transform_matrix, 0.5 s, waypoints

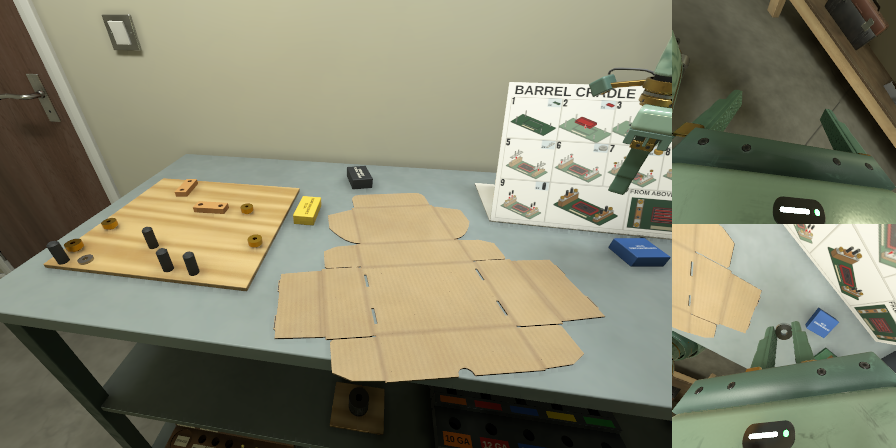R 542 -577 1011, 0 0 -100, 51 -86 0, 22. L -113 357 383, -86 -8 -51, -27 91 31, 110. Base. Head -14 34. Camera 225 -22 1234, 80 -20 -56, -25 -97 0
right matrix: 0.861 0.509 -0.001 0.542 0.509 -0.861 0.001 -0.577 0.000 -0.001 -1.000 1.011; gripper: 0.022
left matrix: -0.439 -0.268 -0.857 -0.113 -0.402 0.912 -0.080 0.357 0.804 0.309 -0.508 0.383; gripper: 0.110
base: 0.000 0.000 0.000
head: -0.248 0.599

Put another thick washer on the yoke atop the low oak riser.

right matrix: 0.864 0.503 -0.001 0.542 0.503 -0.864 -0.005 -0.578 -0.003 0.004 -1.000 1.012; gripper: 0.000
left matrix: -0.443 -0.269 -0.856 -0.113 -0.402 0.912 -0.079 0.356 0.801 0.309 -0.512 0.383
base: -0.036 -0.112 -0.173
